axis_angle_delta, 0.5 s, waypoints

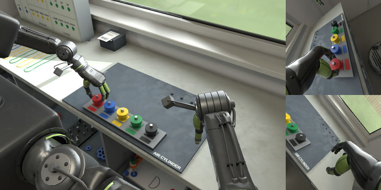R 409 -322 158, -1 0 -100, 94 35 -1, 58, tips 15 10 124, 24 83 125, 6 83 125, -10 40 66, -21 40 59. L 408 137 62, 0 1 -100, -34 94 1, 38, tips 16 -21 124, 24 -74 125, 6 -74 125, -10 -42 56, -22 -42 51. Base. Camera -62 -485 709, 59 48 -65, 61 -79 -2

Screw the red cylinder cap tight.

right position: 0.1 0.0 -0.1; rotation: -0.01 -0.30 -0.95 0.6; gripper: 5.9; thumb: 0.0 0.0 0.0; index: 0.0 0.0 0.0; middle: 0.0 0.1 0.0; ring: 0.0 0.0 0.0; little: 0.0 0.0 0.0
left position: 0.0 0.1 -0.4; rotation: 0.00 0.01 -1.00 49.5; gripper: 2.4; thumb: 0.0 -1.5 -0.3; index: -0.1 0.9 -0.2; middle: 0.0 0.8 -0.2; ring: 0.0 0.1 0.1; little: 0.0 0.0 0.0
base: 0.0 0.0 0.0
